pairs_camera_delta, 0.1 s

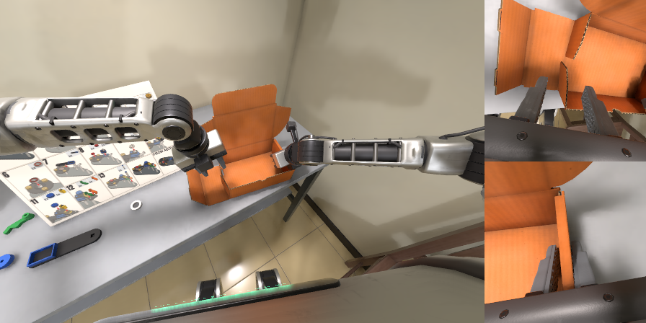R 135 -20 612, -18 2 98, 91 -38 17, 17. L -81 18 460, 17 44 88, 92 -40 3, 45. Base. Head -8 52. Camera 493, 0 -62 -78

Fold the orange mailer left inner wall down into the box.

R: position x=-5 y=+15 z=+14 rotation rx=+1.8 ry=+0.0 rz=+0.7 grip=-2 | L: position x=-3 y=+10 z=-8 rotation rx=-5.0 ry=-2.1 rz=+2.7 grip=-9 | base forward=+0 left=+0 turn_left=+0.0
